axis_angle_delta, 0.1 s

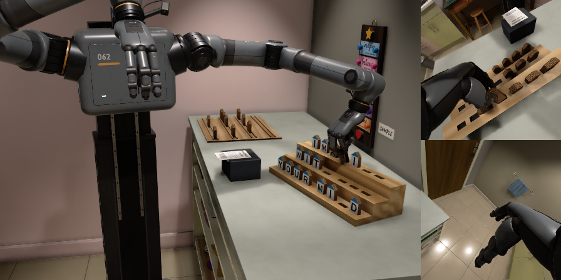R 505 -20 1239, 0 0 -100, 100 0 0, 96, tips 17 -13 122, 29 106 123, 6 107 125, -18 107 121. L 301 630 959, -13 29 -95, -3 96 29, 7, tips 18 -36 123, 25 -60 125, 6 -59 124, -14 -43 56. Base. Camera 1373 -171 1400, -90 30 -30, 32 95 -1

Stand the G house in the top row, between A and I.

right position: 0.0 0.0 0.0; thumb: 0.0 0.0 0.0
left position: -0.5 0.8 -0.3; rotation: -0.86 -0.51 0.07 8.8; gripper: 0.0; thumb: 0.3 -2.5 -1.0; index: -0.1 1.4 -0.5; middle: 0.0 1.2 -0.6; ring: 0.0 0.0 0.0
